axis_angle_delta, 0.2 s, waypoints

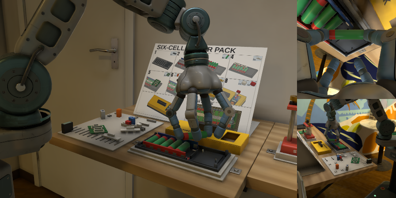R 346 -472 872, -26 -15 -95, -21 -96 21, 75, tips 0 -56 157, 55 0 157, 0 38 155, -37 0 155. Base. Camera -248 -485 1095, 94 23 -24, 24 -97 2

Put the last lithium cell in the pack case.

position: -2.4 -2.7 -1.0; rotation: -0.05 -0.03 1.00 7.7; gripper: 6.0; thumb: 0.0 1.1 -0.1; index: -1.8 0.2 -0.3; middle: 0.0 0.0 0.0; ring: 0.0 0.0 0.0
base: 0.0 0.0 0.0
